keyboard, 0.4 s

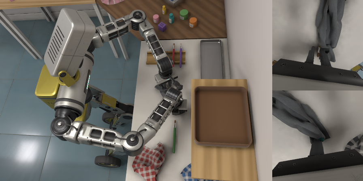R 4 1208 484, 4 100 0, 99 -4 -11, 0. L -37 1201 646, 0 100 -1, -93 0 -37, 19. Base. Camera 1222, -15 88 46, 98 17 0

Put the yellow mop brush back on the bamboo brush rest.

R> f1 z2 L> a1 f1 w1 x1
